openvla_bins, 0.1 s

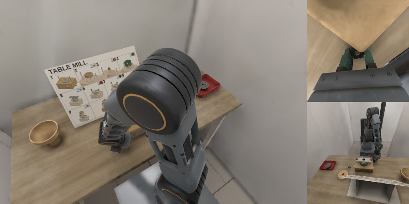R -136 183 665, 4 43 90, 98 14 -11, 31. Base. Camera 662, 0 -65 -76

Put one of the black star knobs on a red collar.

118 134 119 128 127 127 0 128 128 128
